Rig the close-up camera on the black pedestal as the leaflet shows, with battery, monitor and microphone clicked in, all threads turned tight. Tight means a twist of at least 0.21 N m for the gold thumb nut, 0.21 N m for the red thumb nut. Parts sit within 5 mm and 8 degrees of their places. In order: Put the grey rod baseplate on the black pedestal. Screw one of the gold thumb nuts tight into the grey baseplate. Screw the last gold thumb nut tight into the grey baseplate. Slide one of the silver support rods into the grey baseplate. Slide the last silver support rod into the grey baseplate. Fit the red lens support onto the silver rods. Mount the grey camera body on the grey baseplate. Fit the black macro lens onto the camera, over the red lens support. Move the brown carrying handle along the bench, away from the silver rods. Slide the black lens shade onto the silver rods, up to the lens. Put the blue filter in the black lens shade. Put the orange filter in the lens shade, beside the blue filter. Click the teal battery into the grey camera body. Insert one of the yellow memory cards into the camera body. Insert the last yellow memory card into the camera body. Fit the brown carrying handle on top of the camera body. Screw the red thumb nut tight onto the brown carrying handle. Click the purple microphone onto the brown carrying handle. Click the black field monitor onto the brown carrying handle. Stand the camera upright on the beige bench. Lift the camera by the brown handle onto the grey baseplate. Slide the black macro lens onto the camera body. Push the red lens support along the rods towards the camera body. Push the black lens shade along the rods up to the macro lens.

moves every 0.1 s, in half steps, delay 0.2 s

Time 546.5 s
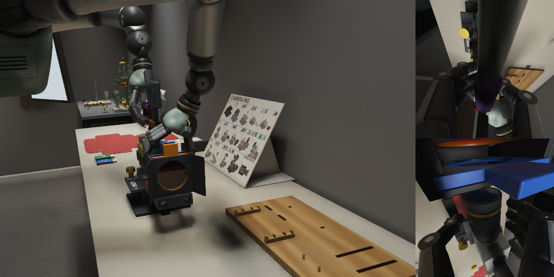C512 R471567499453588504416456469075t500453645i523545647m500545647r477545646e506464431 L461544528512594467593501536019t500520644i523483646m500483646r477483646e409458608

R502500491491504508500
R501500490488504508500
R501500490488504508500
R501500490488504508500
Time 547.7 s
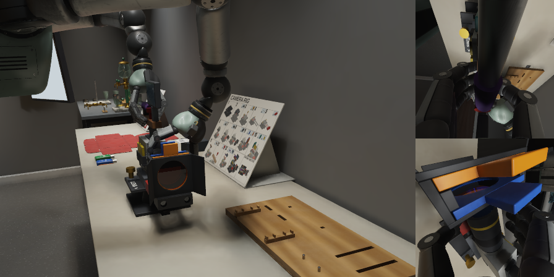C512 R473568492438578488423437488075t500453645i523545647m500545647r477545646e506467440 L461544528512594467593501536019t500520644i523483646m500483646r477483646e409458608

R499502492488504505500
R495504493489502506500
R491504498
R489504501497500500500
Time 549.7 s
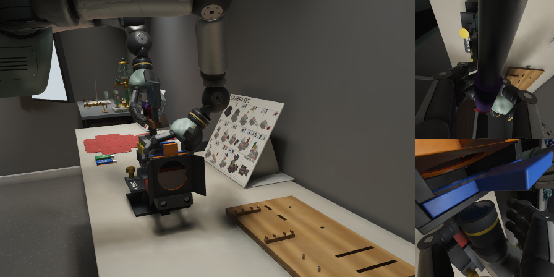C512 R469571495433572481427432498075t500453645i523545647m500545647r477545646e505471450 L461543528512594467593501536019t500520644i523483646m500483646r477483646e409458608

hold
hold
R497500500503498503500t500501500
R497500497506494505500
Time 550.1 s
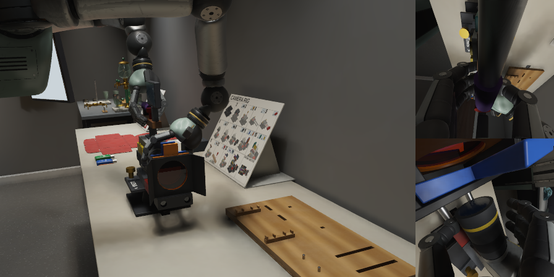C512 R469571496433572481427432499076t500452645i523545647m500545647r477545646e505471450 L461543528512594467593501536019t500520644i523483646m500483646r477483646e409458608

R501498490509492508500
R505498486511490509500
R509496484509492508500
R514492483505494504500
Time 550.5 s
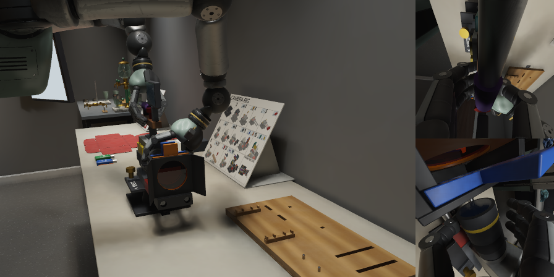C512 R470571495431570482430429493075t500453645i523545647m500545647r477545646e505471450 L461543528512594466593501536019t500520644i523483646m500483646r477483646e409458608

R517488486
R518486489
R518486492500500500500
R517484499
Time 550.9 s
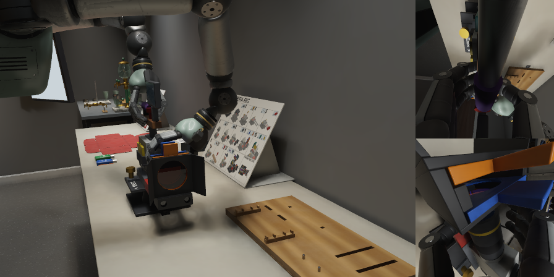C512 R473569492429568481433427488075t500453645i523545647m500545647r477545646e505468449 L461543528512594467593501536019t500520644i523483646m500483646r477483646e409458608

R512482513
R510478525
R512470529
R515466526
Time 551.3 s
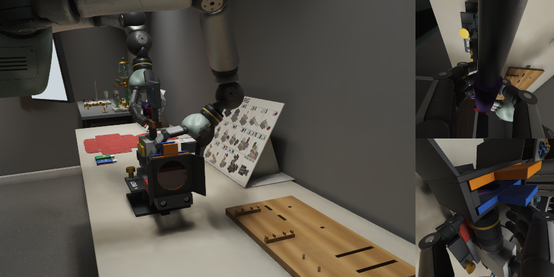C512 R477566493429568481433427488075t500453645i523545647m500545647r477545646e505466451 L461544528512594467593501536019t500520644i523483646m500483646r477483646e409458608

R520460520
R526454512
R530450508
R526454507
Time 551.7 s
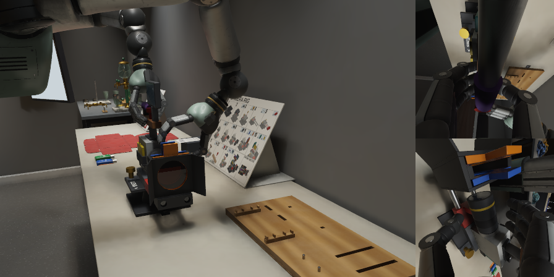C512 R482558498429568481433427488075t500453645i523545647m500545647r477545646e503460456 L461543528512594467593501536019t500520644i523483646m500483646r477483646e409458608

R520464504
R513478501
R511494494497506500500
R516506485493518499500
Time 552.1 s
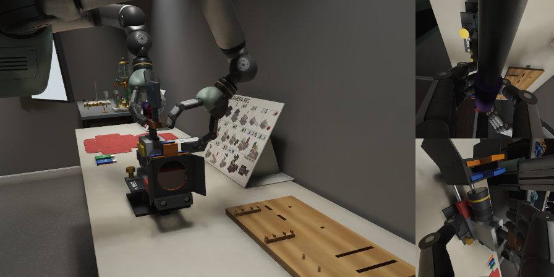C512 R488549499429568482433427488075t500453645i523545647m500545647r477545646e501454460 L461543528512594467593501536019t500520644i523483646m500483646r477483646e409458608

R529518467487534499500
R543526450480550501500
R561536436472568505500e514536438
R569544427467578508500 Lt500463480m500525489r500525487
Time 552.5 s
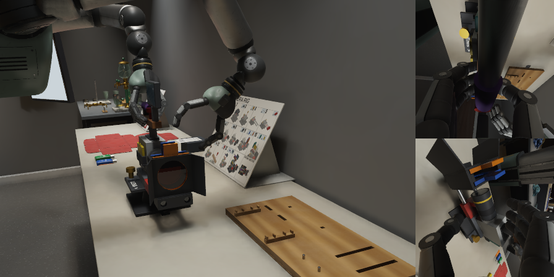C512 R493551495427567490432427506075t500453645i523545647m500545647r477545646e504459451 L461543528512593466593501536019t500520644i523483646m500483646r477483646e409458608

R560552425464584514500
R546560432463586518500e504574419
R529566440465584525500
R508568448468582531500
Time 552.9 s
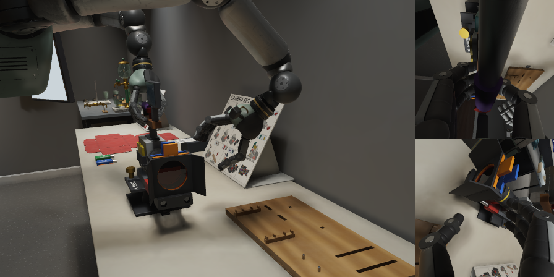C512 R507562480424562519459431560075t500453645i523545647m500545647r477545646e506472433 L461543528512594467593501536019t500520644i523483646m500483646r477483646e409458608

R484566457471576536500e470582394
R467554468476570537500e458572384
R449538479480560538500
R438526486483554541500
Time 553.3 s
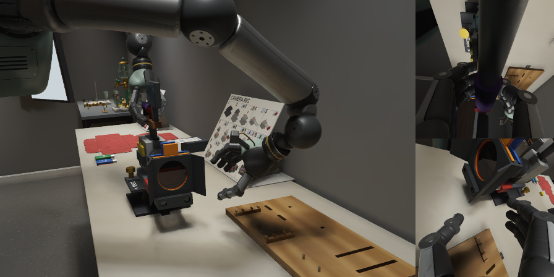C512 R508577470430551549519447583075t500453645i523545647m500545647r477545646e500490410 L461543528512594467593501536019t500520644i523483646m500483646r477483646e409458608

R440514498488542535500
R446506504491532529500
R457502510494520519500
R471500515498512511500
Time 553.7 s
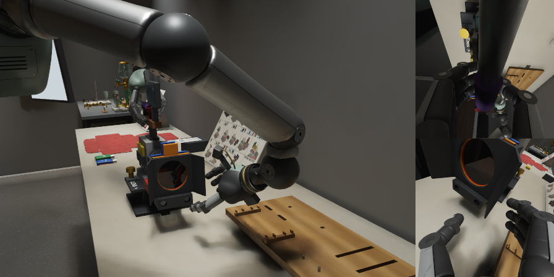C512 R497582468438540568560468573075t500453645i523545647m500545647r477545646e488499390 L461543528512594467593501536019t500520644i523484646m500483646r477483646e409458608

R484498515
R491498513
R494498510500500500500
R493498508
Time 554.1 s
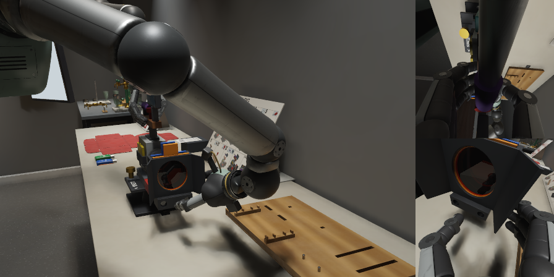C512 R492582470441537572568475569075t500453645i523545647m500545647r477545646e485501387 L461543528512594467593501536019t500520644i523483646m500483646r477483646e409458608

hold
hold
hold
R496498502
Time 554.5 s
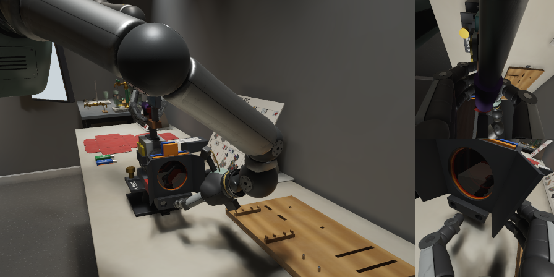C512 R492582472441537572568475569075t500453645i523545647m500545647r477545646e485501387 L461543528512594467593501536019t500520644i523483646m500483646r477483646e409458608

R496498505
R495498506
R494500510
R492500512500498497500
R494498510
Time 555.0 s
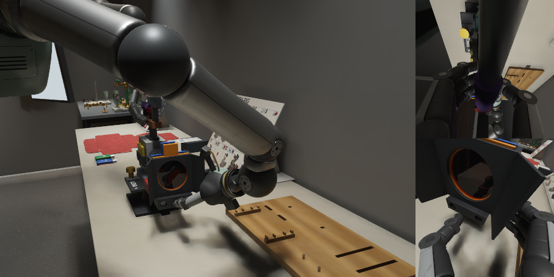C512 R491582473441537572568475569075t500453645i523545647m500545647r477545646e485502387 L461543528512594467593501536019t500520644i523483646m500483646r477483646e409458608

R494496510500500500500
R494498510
R495498512
R494498513
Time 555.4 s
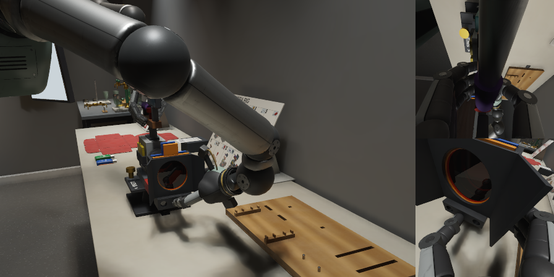C512 R490582475440537571567475570075t500453645i523545647m500545647r477545646e485502388 L461543528512594467593501536019t500520644i523483646m500483646r477483646e409458608

R494498513
R492498512
R492498512t500500499
R492498512
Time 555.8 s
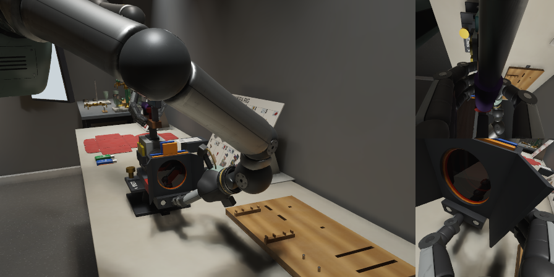C512 R489582477440537571567475570075t500453645i523545647m500545647r477545646e485503388 L461543528512594467593501536019t500520644i523483646m500483646r477483646e409458608

R492498512
R494498513
R495498512
R495498509
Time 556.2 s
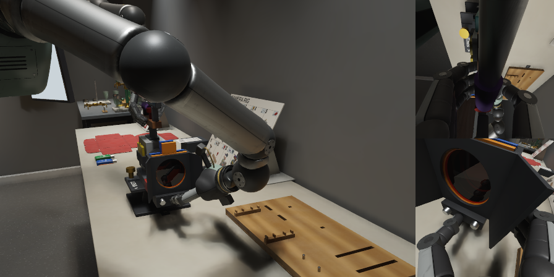C512 R488582480440537571567475570076t500452644i523545647m500545647r477545646e485504389 L461543528512594467593501536019t500520644i523483646m500483646r477483646e409458608

R493498508t500501501
hold
R497498503
Rt500502500
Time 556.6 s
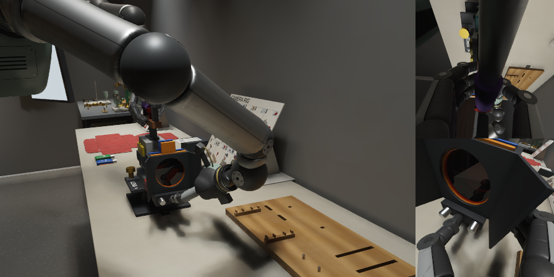C512 R488582481440537571567475570076t500452645i523545647m500545647r477545646e485504389 L461543528512594467593501536019t500520644i523483646m500483646r477483646e409458608

hold
Rt500502500
R497498503
R496498505
R496498505
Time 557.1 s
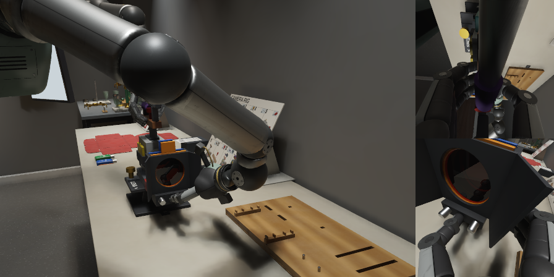C512 R488582481440537571567475570075t500453645i523545647m500545647r477545646e485504389 L461543528512594467593501536019t500520644i523483646m500483646r477483646e409458608

hold
hold
L496492502
hold
R496498502
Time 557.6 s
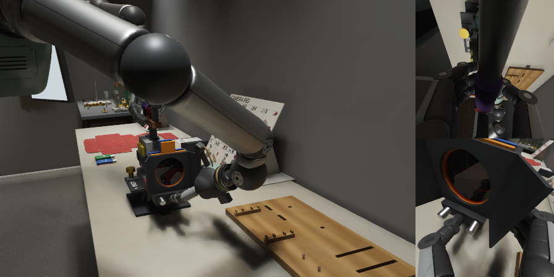C512 R488582482440537571567475570075t500453645i523545647m500545647r477545646e485504389 L461543528512594467593501536019t500520644i523483646m500483646r477483646e409458608

hold
hold
L496490502
hold
hold
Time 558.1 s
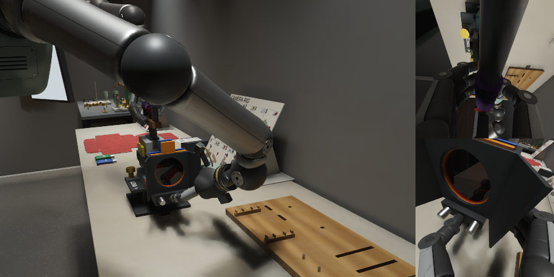C512 R488582482440537571567475570075t500453645i523545647m500545647r477545646e485504389 L461543528511594467593501536019t500520644i523484646m500483647r477483646e409458608

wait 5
R498498499 L497504500t500470485i500520491m500519492r500519491
R500498494 L497508500500502500500t500489497i500507498m500506498r500507498
R499498489 Lt500501500i500499500m500500501r500500501
R505500483t500499500 Lm500499500r500499500
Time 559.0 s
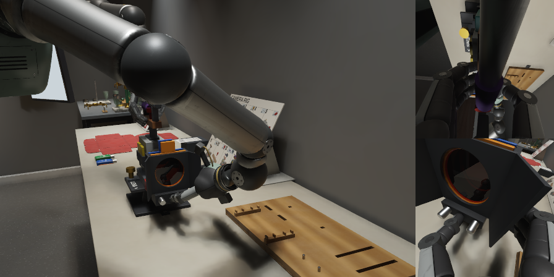C512 R488582481440537571567475570075t500453645i523545647m500545647r477545646e485504389 L461543528512593466594501535020t500520644i523483646m500483647r477483646e409458608

R507500480t500499500 Lt500501500
R507498480 Li500499500m500500499r500499499
R504498480 Lt500503500i500497500m500498500r500498500
R502498483 L496500502500498500500t500507500i500492500m500492499r500493500
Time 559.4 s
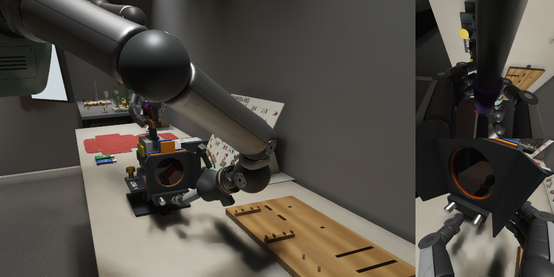C512 R490582477441537571567475569075t500453645i523545647m500545647r477545646e485503388 L461544527511594467594501535024t500522645i523482646m500481647r477480646e409458608

R501498487 Lt500511500i500489500m500487499r500488500
R499498492 L496498502500500500500t500512500i500487500m500487499r500487500
R498498496 Lt500511500i500489500m500489500r500489500
Lt500507500
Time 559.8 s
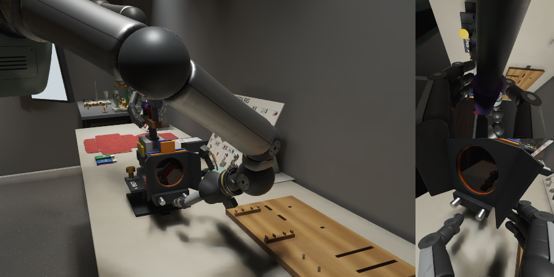C512 R491582474441537571567475569075t500453645i523545647m500545647r477545646e485502387 L461544528511594467593502536047t500533645i523470647m500468646r477469646e409458608

Li500496500
Lm500499500
hold
L496498502
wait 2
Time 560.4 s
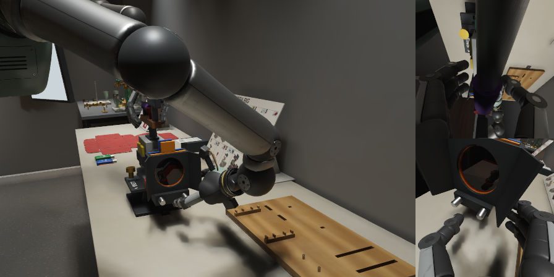C512 R491582474440537571567475569075t500453645i523545647m500545647r477545646e485502387 L461544528511594467593502536056t500538645i523464647m500464646r477464646e409458608

hold
R504496498 L496494502
R512494495 L495488503
R525490493 L495480506
R538488490501498498500 L495472509
R555482495506496490500 L494466513
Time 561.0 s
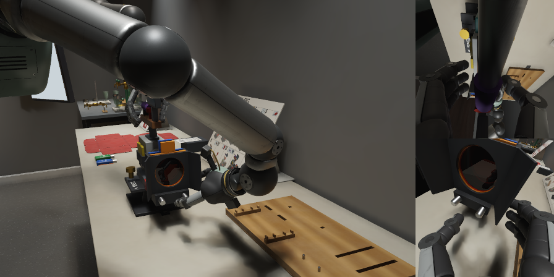C512 R493582473441537571567475569075t500453645i523545647m500545647r477545646e486501389 L460543528511594467593502536056t500538645i523464647m500464646r477464646e408457609

R567476505511494478500 L492464515
R574470525519490460500 L494462513
R578464547527484441500 L494460513
R581466571533476425500 L492456515
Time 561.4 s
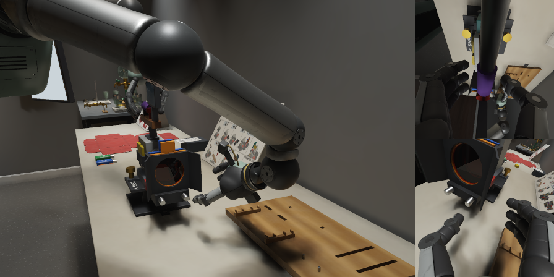C512 R507578473443539572561462569075t500453645i523545647m500545647r477545646e492498396 L460535531511594467593501536056t500538645i523464647m500464646r477464646e404453610

R586468591538470411500 L491452516
R582478604538466405500 L493454518
R577488610535464406500 L493458518e480472501
R572494616529462406500 L495466512e486478501
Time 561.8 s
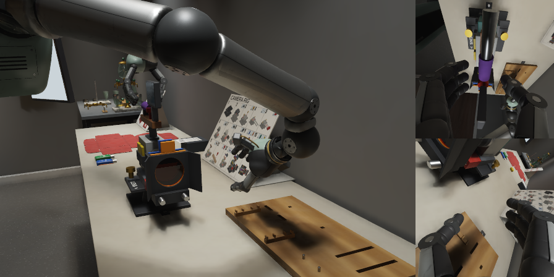C512 R526571490455550574511421561075t500453645i523545647m500545647r477545646e498494406 L459526534511594467593501536056t500538645i523464647m500464646r477464646e400448612

R565498620525460405500 L493476508
R555500620519458405500 L492488515500498500500
R546498615515458410500 L488492526
R532496603510462421500 L479490548497496500500
